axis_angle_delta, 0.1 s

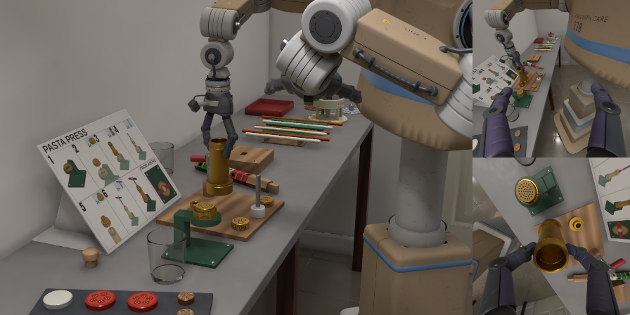R 403 -279 1127, 0 0 -100, 48 -88 0, 42, tips 0 -30 145, 0 28 146. L 322 172 1359, -33 -87 -38, -93 38 -6, 126, tips 0 75 146, 0 -74 147. Base. Camera 662 1151 1583, -20 -93 -31, -98 21 0

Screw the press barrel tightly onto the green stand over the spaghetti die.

right position: 2.6 5.0 2.2; rotation: 0.06 -0.01 1.00 8.4; gripper: 2.7; thumb: 0.0 3.2 -1.3; index: 0.0 -4.6 -2.3
left position: 0.0 0.1 -0.1; rotation: -0.20 -0.88 0.43 0.1
base: 0.0 0.0 0.0
